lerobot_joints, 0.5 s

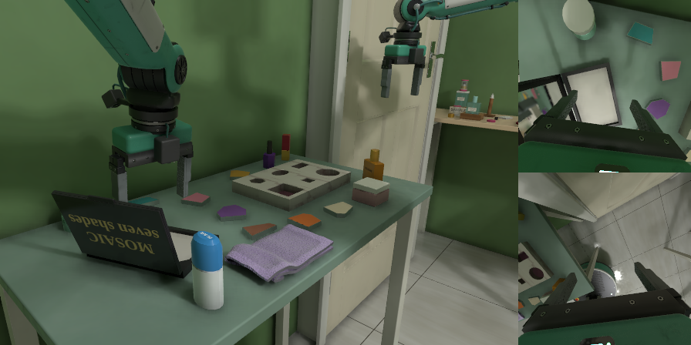R joints 84 47 -99 101 -97 77 -125, 582 -248 195, 0 0 -100, 0 -100 0, 110. L joints 72 77 -108 109 65 -53 57, 459 473 74, 13 4 -99, 27 -96 0, 100. Torso joints 704. Camera -116 626 304, 81 -50 -31, -52 -85 1
{"right_j1.pos": 83.6, "right_j2.pos": 47.4, "right_j3.pos": -99.0, "right_j4.pos": 100.8, "right_j5.pos": -97.0, "right_j6.pos": 77.2, "right_j7.pos": -125.5, "right_grip.pos": 100, "left_j1.pos": 71.7, "left_j2.pos": 77.3, "left_j3.pos": -108.2, "left_j4.pos": 108.6, "left_j5.pos": 64.6, "left_j6.pos": -52.9, "left_j7.pos": 57.3, "left_grip.pos": 91, "t1.pos": 703.8}

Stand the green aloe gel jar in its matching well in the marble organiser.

{"right_j1.pos": 83.6, "right_j2.pos": 47.6, "right_j3.pos": -99.1, "right_j4.pos": 100.8, "right_j5.pos": -97.0, "right_j6.pos": 77.3, "right_j7.pos": -125.7, "right_grip.pos": 100, "left_j1.pos": 75.9, "left_j2.pos": 74.8, "left_j3.pos": -107.8, "left_j4.pos": 92.4, "left_j5.pos": 74.8, "left_j6.pos": -48.5, "left_j7.pos": 40.5, "left_grip.pos": 91, "t1.pos": 703.7}
